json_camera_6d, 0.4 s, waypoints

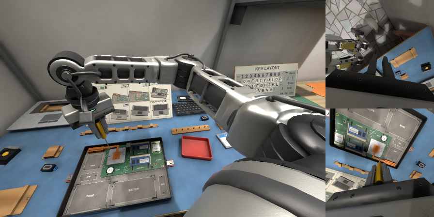R -198 77 384, 0 78 63, -73 43 -53, 16. L -381 224 86, 0 77 63, -75 -42 51, 16. Base. Head -39 39. Camera 425, 0 -78 -63
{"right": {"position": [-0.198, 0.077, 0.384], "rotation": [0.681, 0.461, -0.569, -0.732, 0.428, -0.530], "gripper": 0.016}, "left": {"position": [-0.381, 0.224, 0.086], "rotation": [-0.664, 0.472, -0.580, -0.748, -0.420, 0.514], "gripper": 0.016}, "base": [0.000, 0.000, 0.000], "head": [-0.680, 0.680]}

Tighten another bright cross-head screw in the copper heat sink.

{"right": {"position": [-0.198, 0.082, 0.388], "rotation": [0.681, 0.461, -0.569, -0.732, 0.428, -0.530], "gripper": 0.000}, "left": {"position": [-0.381, 0.224, 0.086], "rotation": [-0.664, 0.472, -0.580, -0.748, -0.420, 0.514], "gripper": 0.016}, "base": [0.000, 0.000, 0.000], "head": [-0.677, 0.680]}
